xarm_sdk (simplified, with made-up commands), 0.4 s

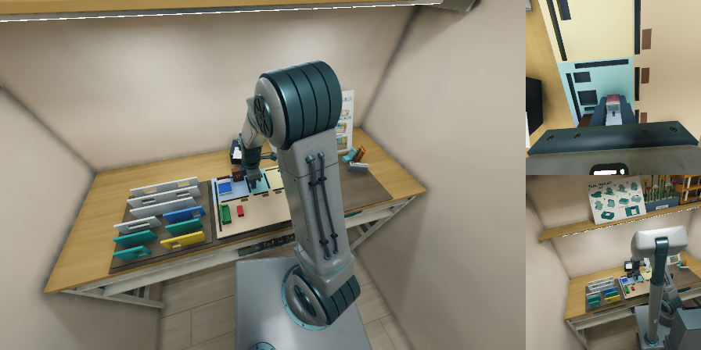R 464 147 51, 0 0 -100, -98 -18 0, 22. Base. Camera 1 143 645, 65 -6 -76, -9 -100 0
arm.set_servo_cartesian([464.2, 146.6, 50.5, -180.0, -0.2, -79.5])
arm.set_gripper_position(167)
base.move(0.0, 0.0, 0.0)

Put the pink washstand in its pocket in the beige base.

arm.set_servo_cartesian([464.3, 146.7, 50.4, -180.0, -0.1, -79.5])
arm.set_gripper_position(352)
